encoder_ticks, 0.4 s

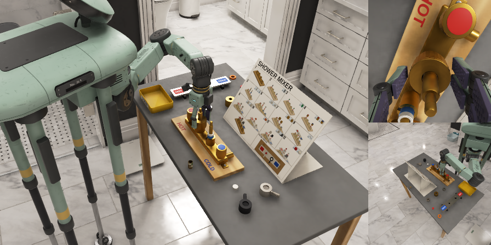R joints -22 96 70 134 71 100 149, 451 -230 94, 0 0 -100, 99 11 0, 62. Torso joints 618. Base. Camera -396 -980 1022, 55 54 -64, 70 -71 0
1795,3143,2843,3578,2860,3181,3740,62,618,0,0,2048

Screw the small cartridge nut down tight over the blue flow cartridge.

1781,3246,2744,3495,2731,3208,3762,62,618,0,0,2048
